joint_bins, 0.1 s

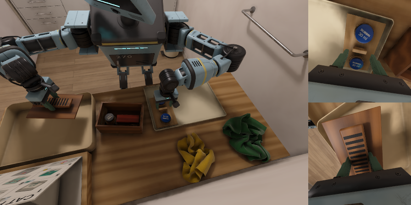R joints 118 77 -70 122 97 -103 -38, 411 -377 941, 2 1 -100, 99 -11 2, 50. L joints 130 41 -98 122 -86 84 -93, 424 153 867, 0 0 -100, 12 -99 0, 64. Torso joints 336. Base. Camera 815 31 1519, -53 9 -84, 11 99 4

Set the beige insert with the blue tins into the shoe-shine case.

128 128 128 128 128 128 128 92 126 128 127 128 126 127 128 149 128 128 128 128
